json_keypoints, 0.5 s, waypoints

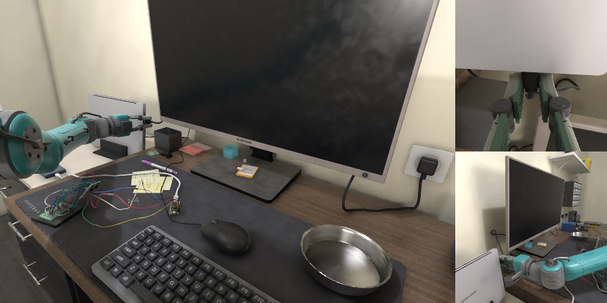R 1016 543 94, 99 0 -10, 10 14 99, 15. Camera 437 -256 387, 74 54 -39, 60 -80 3
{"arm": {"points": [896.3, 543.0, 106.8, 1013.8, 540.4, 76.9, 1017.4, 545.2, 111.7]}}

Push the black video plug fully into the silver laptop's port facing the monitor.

{"arm": {"points": [893.6, 545.1, 101.1, 1011.2, 545.0, 74.8, 1013.9, 545.1, 95.1]}}
